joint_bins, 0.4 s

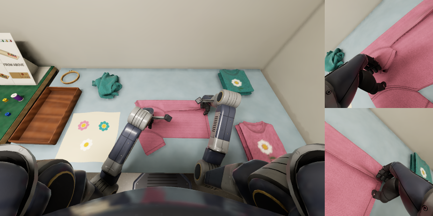R joints -24 14 38 104 -1 -87 -16, 463 -243 30, -14 0 -99, 99 0 -14, 38, tips 15 20 124, 21 73 125, 4 73 125, -12 74 122, -28 76 109. L joints 4 2 -36 115 -14 -91 29, 379 64 33, -13 0 -99, -99 0 13, 37, tips 15 -21 125, 21 -74 125, 4 -73 126, -12 -74 122, -28 -75 109. Torso joints 584. Base. Head 0 58. Camera 103 0 631, 53 0 -85, 0 -100 0

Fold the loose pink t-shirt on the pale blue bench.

122 97 128 161 144 128 140 101 128 128 128 128 128 128 128 128 128 128 128 128 128 128 128 123 102 125 151 108 131 127 100 128 128 128 128 128 128 128 128 128 128 128 128 128 128 128 128 128 128 128 128 128
